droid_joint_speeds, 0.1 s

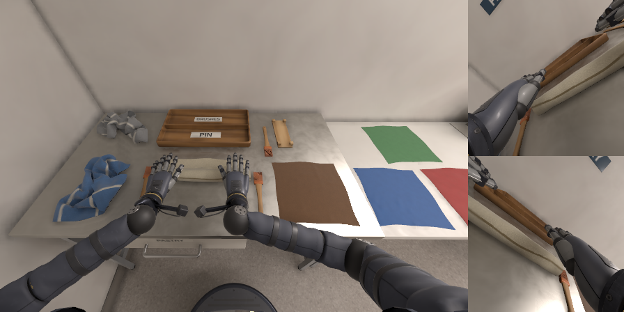R joints 28 17 -73 107 -32 -81 76, 500 6 899, 49 0 -87, 87 0 49, 30, tips 58 103 75, 27 143 97, 4 153 102, -18 145 98, -40 123 85. L joints 3 48 -38 120 -23 -51 72, 503 229 896, 49 0 -87, -87 -1 -49, 28, tips 55 -104 74, 26 -141 100, 5 -153 102, -18 -145 97, -40 -122 86. Torso joints 768. Base. Head 0 49. Camera 128 0 1477, 66 0 -75, 0 -100 0

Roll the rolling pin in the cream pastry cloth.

[-0.12, -0.01, -0.11, -0.25, -0.22, 0.16, 0.25, 0.69, 0.000, 0.000, 0.000, 0.000, 0.000, 0.000, 0.000, 0.000, 0.000, 0.000, 0.000, 0.000, 0.000, 0.000, 0.000, -0.17, -0.18, 0.00, -0.31, -0.46, 0.27, 0.25, 0.71, 0.000, 0.000, 0.000, 0.000, 0.000, 0.000, 0.000, 0.000, 0.000, 0.000, 0.000, 0.000, 0.000, 0.000, 0.000, 0.001, 0.000, 0.000, 0.00, 0.00, 0.00]
